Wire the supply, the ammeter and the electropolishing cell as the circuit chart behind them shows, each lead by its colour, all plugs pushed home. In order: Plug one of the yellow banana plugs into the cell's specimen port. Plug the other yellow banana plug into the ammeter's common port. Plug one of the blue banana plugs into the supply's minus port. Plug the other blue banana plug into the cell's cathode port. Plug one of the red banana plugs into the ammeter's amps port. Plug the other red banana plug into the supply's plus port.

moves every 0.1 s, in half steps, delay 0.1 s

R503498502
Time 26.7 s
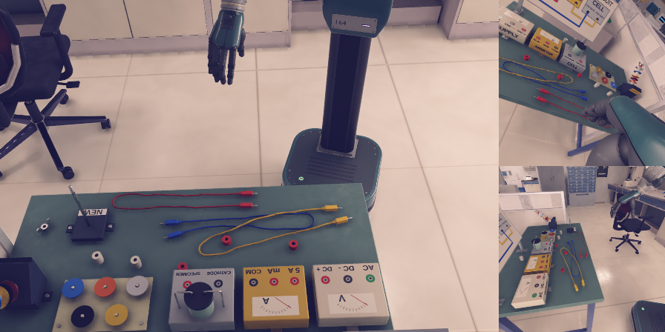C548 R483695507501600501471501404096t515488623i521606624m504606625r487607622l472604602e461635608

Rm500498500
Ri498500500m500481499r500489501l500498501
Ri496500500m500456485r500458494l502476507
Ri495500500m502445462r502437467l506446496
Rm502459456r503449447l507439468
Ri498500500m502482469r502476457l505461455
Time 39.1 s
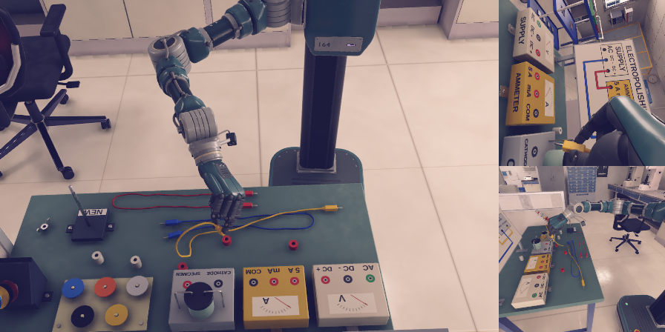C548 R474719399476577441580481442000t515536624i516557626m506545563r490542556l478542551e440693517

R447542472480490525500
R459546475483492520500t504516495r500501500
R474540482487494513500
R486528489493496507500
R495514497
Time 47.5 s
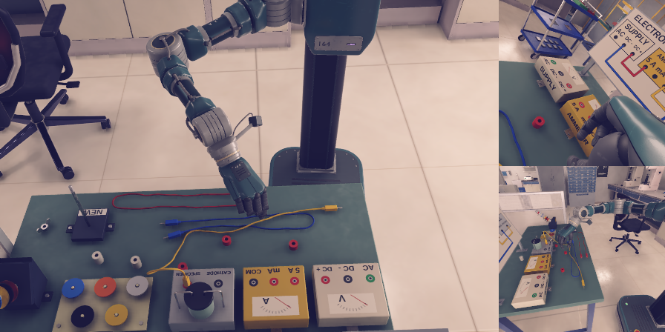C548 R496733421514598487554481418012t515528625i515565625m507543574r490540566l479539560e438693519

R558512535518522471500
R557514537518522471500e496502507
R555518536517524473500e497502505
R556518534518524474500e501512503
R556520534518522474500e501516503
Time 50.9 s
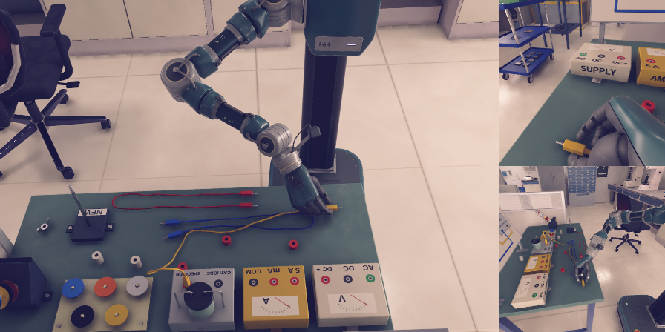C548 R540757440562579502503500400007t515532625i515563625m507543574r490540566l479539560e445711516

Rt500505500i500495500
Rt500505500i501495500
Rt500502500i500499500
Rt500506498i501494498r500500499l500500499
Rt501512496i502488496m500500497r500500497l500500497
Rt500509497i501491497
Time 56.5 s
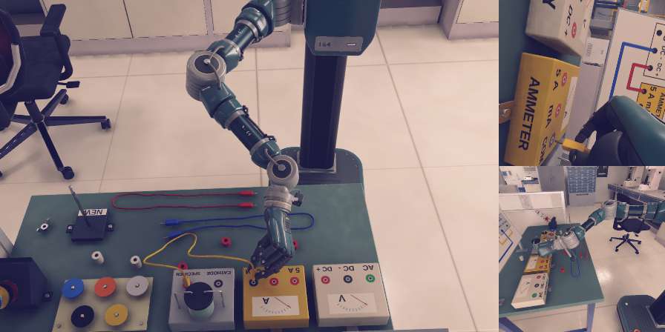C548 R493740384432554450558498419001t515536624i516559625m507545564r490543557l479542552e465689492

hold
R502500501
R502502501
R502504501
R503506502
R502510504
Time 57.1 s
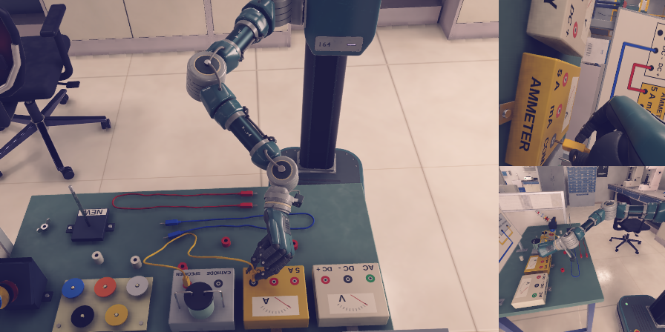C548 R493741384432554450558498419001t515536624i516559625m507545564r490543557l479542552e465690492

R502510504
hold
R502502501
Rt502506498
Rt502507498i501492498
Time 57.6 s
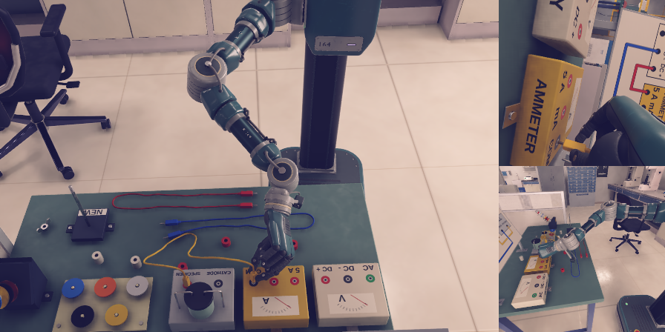C548 R494742384432554450558498419001t515536624i516559625m507545564r490543557l479542552e465691492

Rt502508497i501491497
R499502502504500498500t502514496i502486495
R497506501509500489500t504524490i505476489r500499500
R495508501515500479500t505534482i507466481
R493510503518500474500t506536480i508464479r500500499
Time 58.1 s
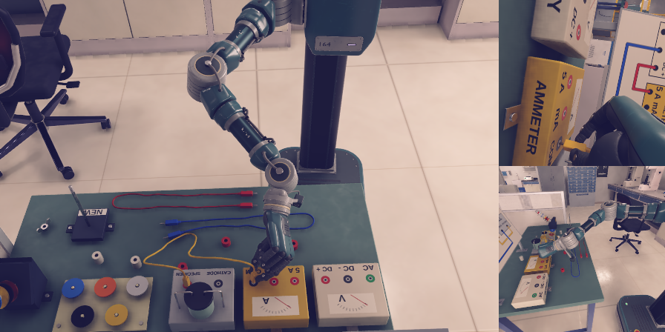C548 R494743384435559452558499419000t515537624i516558625m507545564r490543557l479542552e465691492

R492512505520500475500t506535481m500500499l500500499
R494518506520500475500i508464478
R492520505520502475500i508464479
R492524505521502473500
R494524506521500478500e507496497
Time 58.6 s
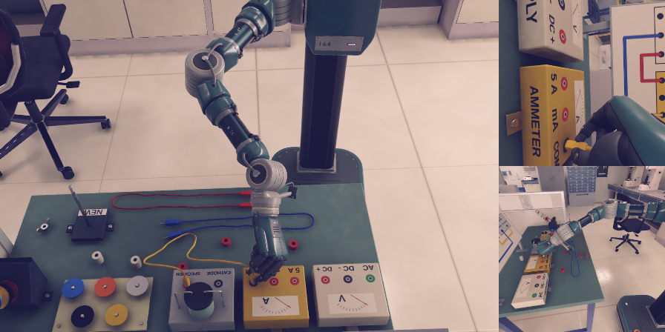C548 R493745384450578463558498419000t514539623i516559625m507545563r490543556l478541551e464688492

R496522507513500487500e504500498
hold
Rt507534481
hold
R498520508
R499512506
R500504504t505523489i505474488
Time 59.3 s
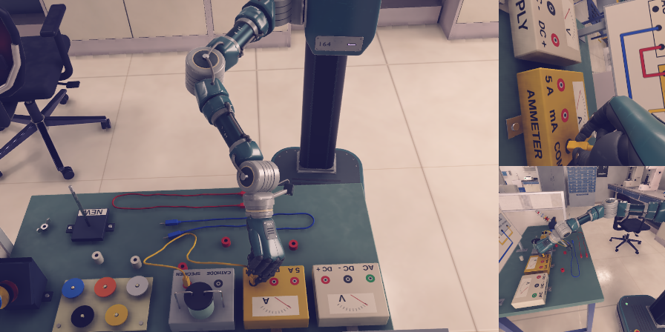C548 R493745384458584467558497419000t513540623i516559625m507545563r490543556l478541551e465687492

R500502504504500500500t501506498i501493498
R500500504t500499500i500501500
Ri500501500
R502498504t500498500i500501500
R506494506t500498500i500501500
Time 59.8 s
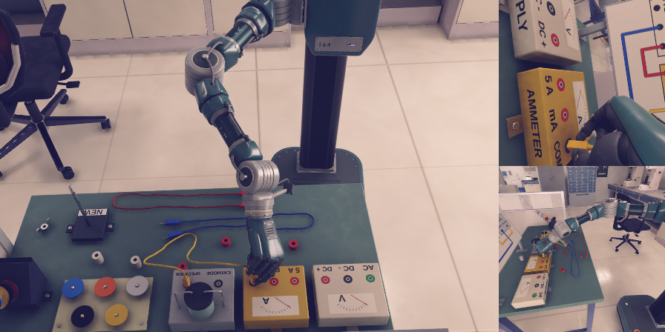C548 R493745384458585468558499419001t513538623i515562626m507545563r490543556l478541551e465687492

R513488510t500492500i500504499m500500502r500499502l500499501
R521478515t501492501i500504499m500497504r500498504l501497503
R528466524t502494501m500499507r500499503l500498505
R527454533500502500500t502497501i499500500m499500506r500499506l500499503
R516448543499506502500m499500503r500499505l500500502
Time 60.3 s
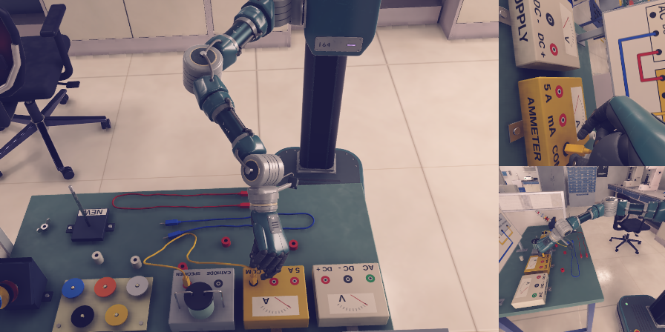C548 R496741387457585469558499419010t514530624i515567625m507543567r490541560l479539554e463685493

R491448553498510503500i500498500m500500502r500499505l501500502
R463458560500514504500m500500502e458470535
R438472563500518504500m500500502l500500502
R424486564499522506500m500500502l500500502
R416498564498522508500m500500502
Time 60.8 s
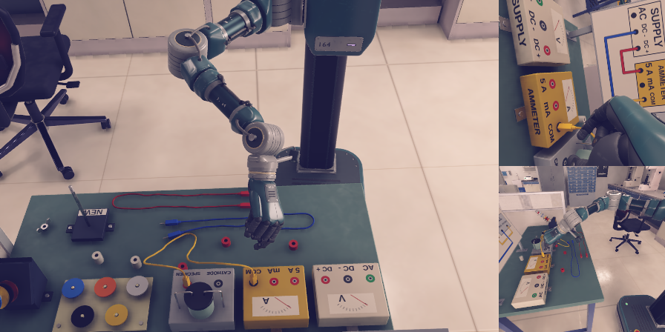C548 R491730400452583472550500413011t515529624i515566625m506543572r490540566l479539557e453678501

R415502563499522509500l500500502
R414508560500522507500m500501502
R413512557499522506500e460502553
R413516557498522508500
R413520557498522508500
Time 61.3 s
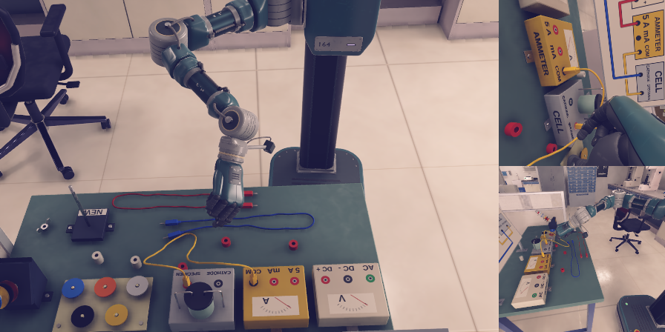C548 R468731416443580481532501405011t515529624i515566625m507543574r490540566l478539560e441679515

R414530556500522507500
R418536550500520507500
R429542543499518506500
R445544537499514506500
R465536523500510504500
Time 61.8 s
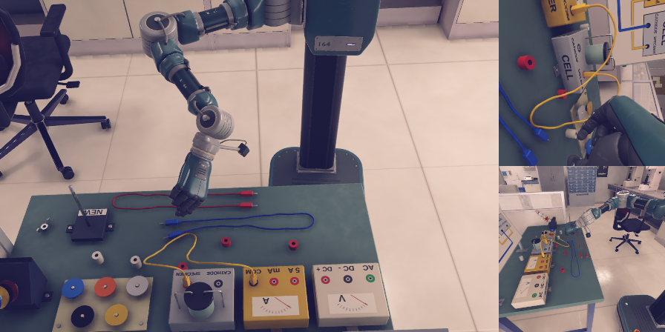C548 R446739429436576491514501401011t515529624i515566625m507544574r490540566l478539560e433683528

R483524513499506502500
R494512506
hold
hold
hold
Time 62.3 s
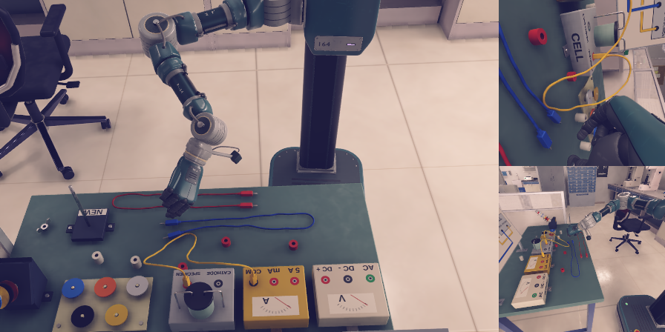C548 R440745432434575494509500400011t515529624i515566625m507544574r490540566l478539560e432685530

R504506500e501496494
R504516500
R504530500499502502500
R503542502
R503542502
R503538502
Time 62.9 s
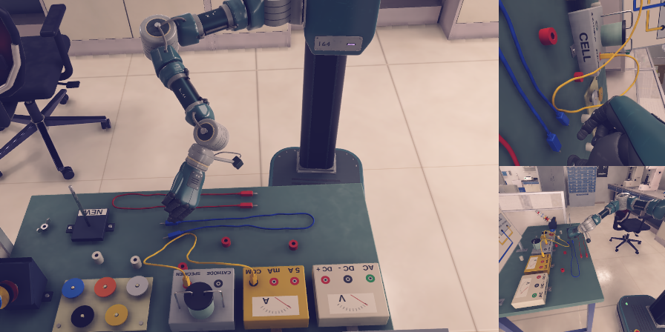C548 R441751432434574494509500400011t515529624i515566625m507544574r490540566l478539560e433686528

R503528502
R502520501t500502500i500499500
R502512501t500504500i500496500
R502508501t500504500
Rt500504500i500496500
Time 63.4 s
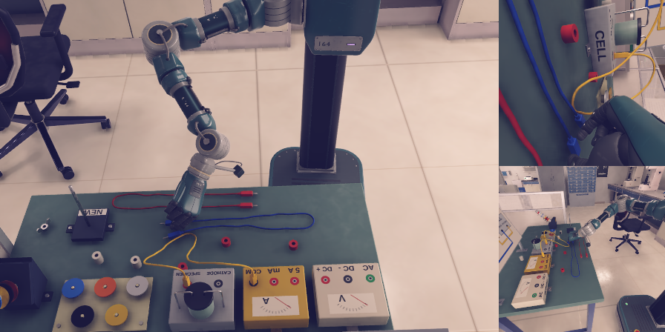C548 R441758432434574494509500400009t515530624i515565625m507544574r490540566l478539560e434689527

Rt500504500i500496500
Ri500496500
Rt500504500i501496500
Rt500501500i500499500
Rt501506498i501494498m500500498r500500499l501500499
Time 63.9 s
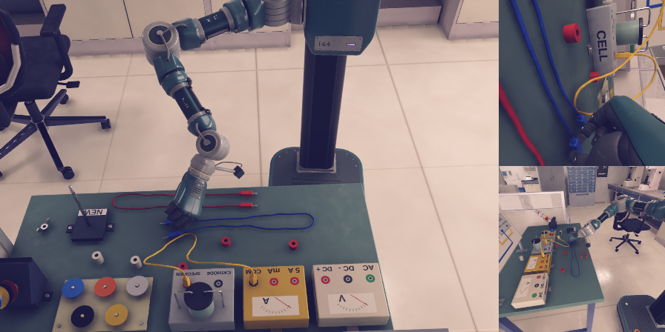C548 R441758432434574494509500400002t515535625i516560626m507544575r490540566l478539560e434689527

Rt501512496i502488496m500500497r500500497l501500497
Rt501515494i502485494m500500497
Rt501514495m500500497r500500497l501500497
Rt502515495i503485495m500500497r500500497l501500497
R503496502m500500497
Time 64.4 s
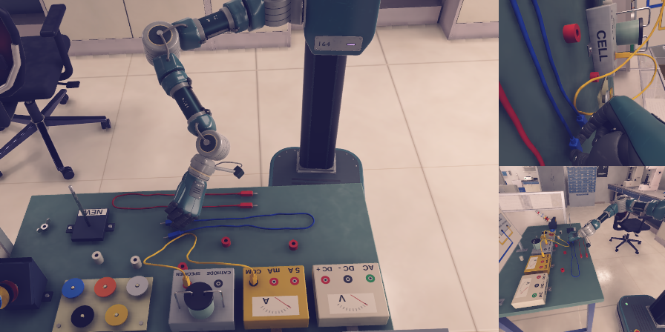C548 R441758432434574494509500400000t515536624i516558625m507544571r490540562l479539556e434689527

R503484502501500498500m500500497r500500497l500500498
R507470500499502495500m500500497r500500497l500500498
R514446497497506486500
R521428492495508478500t502514495i501485494m500500497r499501498l500501498e495474509
R535416484492510471500e496470502
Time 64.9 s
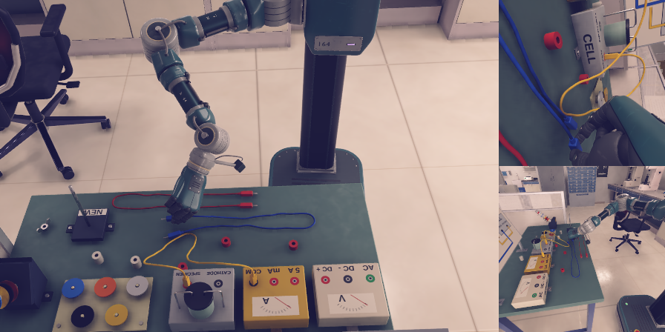C548 R443751431438579495506498400000t515537624i517558626m507544566r491540558l479539553e433687528

R548416480490512466500m500500497e503474495
R560424475491512464500e508480484
R564430471490512463500m500501498r500501499l500501499e511484478
R573440469490512463500e515484472
R575448469490514463500
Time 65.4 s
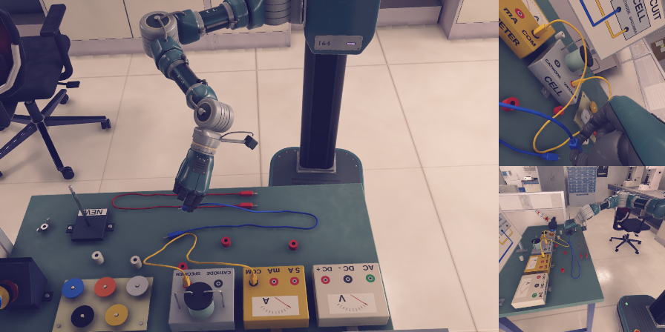C548 R457733425464593493494490401000t515537624i516558625m507545563r490541557l478541552e434681526

R579454466490514463500r500502499l500501499
R582460466490512463500
R584468467490512463500
R585472465490512463500e525496464
R586480463490512463500
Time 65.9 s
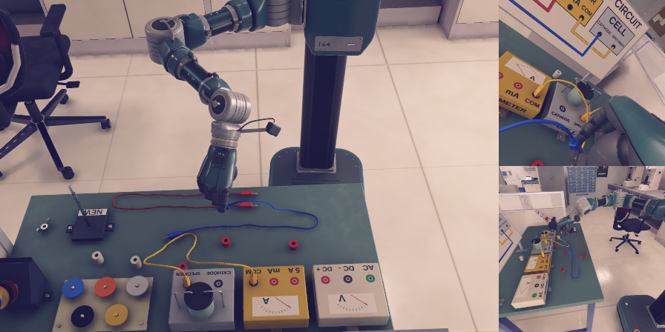C548 R478723416495599487478487403000t515537624i516558625m507545563r490543556l478542551e439679517

R587482464490512463500
R587490464488512462500
R587496464490512463500
R588500463490514463500
R588504463490514463500e533522462
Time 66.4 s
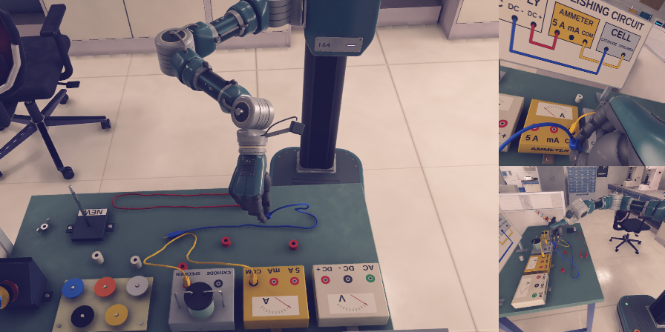C548 R501720406525594478464488408000t515537624i516558625m507545563r490543556l478542551e447682507

R587514464488512462500e535526465
R586522466487512464500
R584536467490512463500
R578544468490512463500
R566554472491512469500
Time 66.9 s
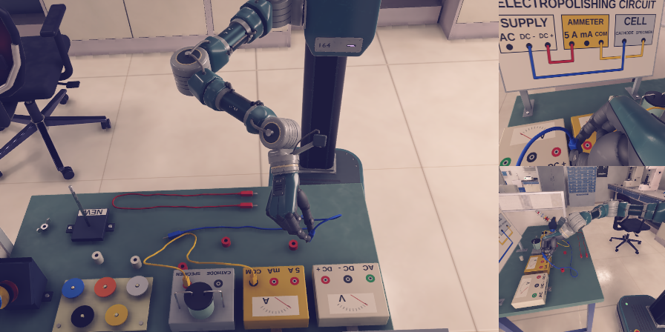C548 R524725396551579466450495413000t515537624i516558625m507545563r490543556l478542551e456690498

R553556478492510474500
R537546485494506482500
R521534492496504491500e516524496
R511516497
hold
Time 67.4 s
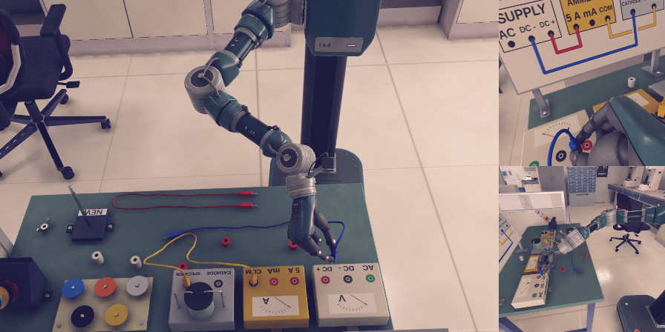C548 R535736391561568459444500417000t515537624i516558625m507545563r490543556l478542551e464702494

hold
hold
R508500495
R516504489
R528508482498498499500
R533512476
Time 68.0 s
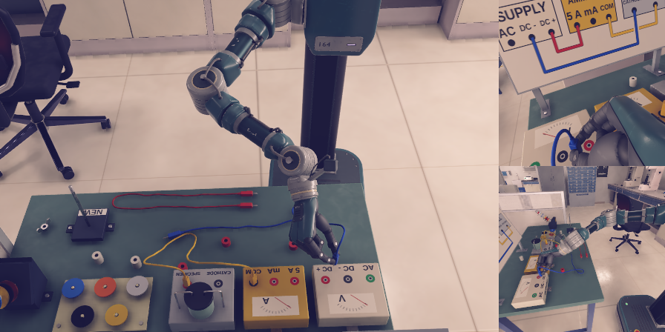C548 R536737390561568459444500417000t515537624i516558625m507545563r490543556l478542551e466703493

R532512478
R527510483
R515506491
R509502496
hold
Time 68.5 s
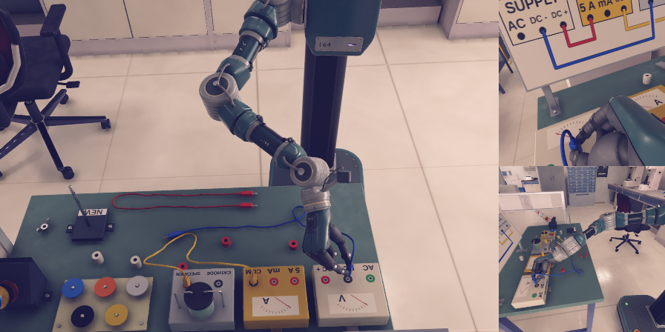C548 R543740385562567459445500416000t515537624i516558625m507545563r490543556l478542551e474705490

hold
hold
R502502501
R502504501
R501506503
R501506503
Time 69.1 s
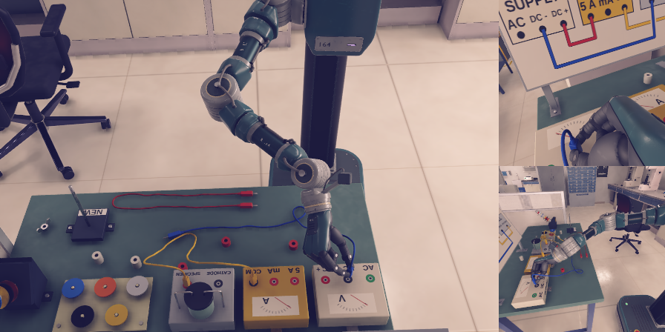C548 R543741384562567459445500417000t515537624i516558625m507545563r490543556l478542551e474705489

R501510503
R503510502
hold
R503504502
hold
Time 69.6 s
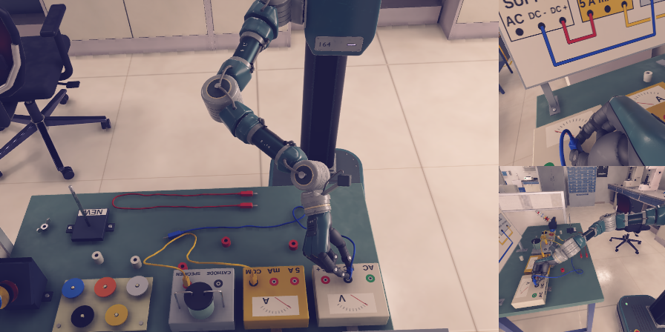C548 R543742384562567459445500417000t515536624i516558625m507545563r490543556l478542551e474706490

hold
R503508502t503518493i503482492m500500501l500500501
R503514502t504530486i506471485r500500501l501500501
R504518505t506536481i508465479
R504518505t505536480
